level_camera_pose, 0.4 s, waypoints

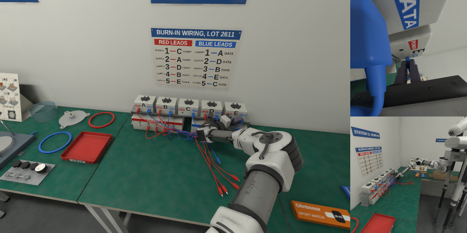R 338 522 619, 90 0 44, 0 -100 -1, 9. Base. Head 7 39. Camera 659, 0 63 78, 100 0 0
R584631405590500544500400499009 B500500500 E500500

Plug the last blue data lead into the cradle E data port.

R584631404590500543500400500025
